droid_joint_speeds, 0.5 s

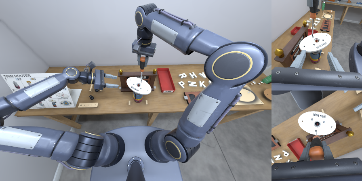R joints -24 27 10 71 -22 93 58, 463 -67 374, 1 0 -100, 40 92 0, 29. L joints 72 42 88 116 -5 43 109, 407 102 290, 16 -87 -47, -98 -18 -1, 60. Torso joints 586. Base. Head -3 56. Camera 43 -3 728, 55 -3 -83, -6 -100 0

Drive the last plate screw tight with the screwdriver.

[0.27, 0.03, 0.43, 0.02, -0.17, 0.05, -1.82, 1.00, 0.00, 0.00, 0.00, 0.00, 0.00, 0.00, 0.00, 0.45, 0.002, 0.000, 0.000, 0.000, 0.00, 0.00]
